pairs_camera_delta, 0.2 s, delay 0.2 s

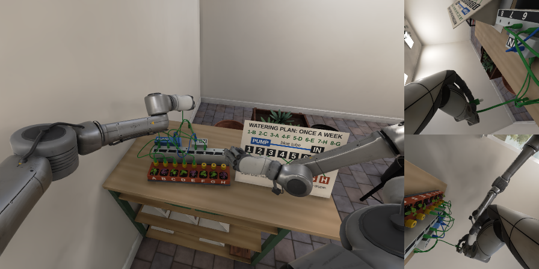R 115 63 635, -35 -46 82, -93 3 -37, 15, tips 15 29 134, 16 73 136, 7 47 80, -11 43 71. L -86 -148 833, -11 -20 97, -99 9 -10, 0, tips 18 -40 121, 20 -61 124, 7 -49 67, -11 -47 60. Base. Head -19 42. Camera 715, 0 -74 -67

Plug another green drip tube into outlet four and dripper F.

R: position x=+0 y=+0 z=+0 grip=+1 thumb thumb_x=+0 thumb_y=-1 thumb_z=+0 index index_x=+0 index_y=+0 index_z=+0 middle middle_x=+0 middle_y=+0 middle_z=+0 ring ring_x=+0 ring_y=+0 ring_z=+0 | L: position x=-2 y=+1 z=+0 thumb thumb_x=+3 thumb_y=-28 thumb_z=-17 index index_x=+5 index_y=+24 index_z=-15 middle middle_x=+0 middle_y=+0 middle_z=+0 ring ring_x=+0 ring_y=+0 ring_z=+0 | base forward=+0 left=+0 turn_left=+0.0 | head pan=+0.1 tilt=+0.0
